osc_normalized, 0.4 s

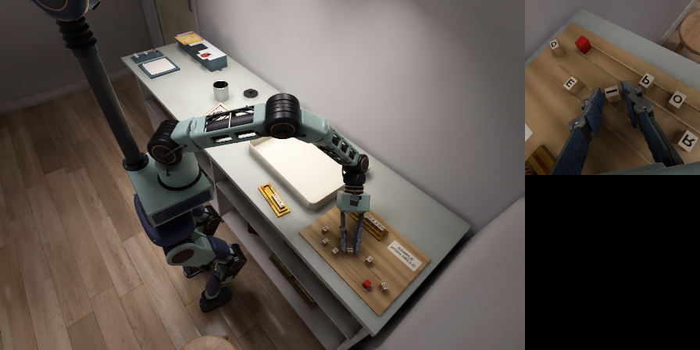R 421 -482 847, -40 -57 -72, -82 57 0, 30. Base. Camera -96 -673 1714, 38 54 -75, 83 -55 3

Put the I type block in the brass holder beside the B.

[-0.001, -0.002, 0.002, 0.000, 0.000, 0.000, 0.82, 0.000, 0.000, 0.000]
